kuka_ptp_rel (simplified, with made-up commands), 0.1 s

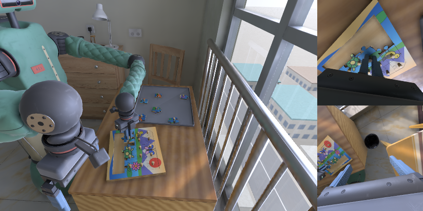R joints 107 63 -95 81 -84 101 -162, 828 -595 324, 0 0 -100, 0 -100 0, 110. L joints 79 10 -85 90 -101 92 50, 745 -183 60, 0 0 -100, 48 88 0, 10. Torso joints 559. Base. Camera 1053 -779 702, -21 80 -56, 96 26 2

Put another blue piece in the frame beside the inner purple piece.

L: PTP_REL {A1 0.00, A2 0.08, A3 0.01, A4 0.05, A5 0.01, A6 0.00, A7 -0.03}
L: GRIP(0.5)
